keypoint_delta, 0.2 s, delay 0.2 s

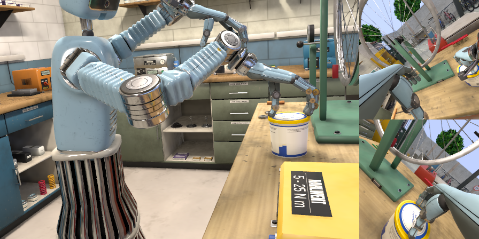R 280 210 896, 2 100 0, 99 -2 -14, 75, tips 16 43 128, 24 134 127, 6 135 127, -11 135 122, -28 138 106. L 137 31 1109, 0 100 0, -100 0 -3, 108, tips 16 -23 126, 25 -155 127, 6 -155 127, -11 -156 122, -28 -156 103. Camera 331, -2 23 97, 100 9 0

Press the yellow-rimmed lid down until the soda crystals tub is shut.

R501522499492499501501502500t500500500i501500500m500499501r500500500l500500500 L501500499
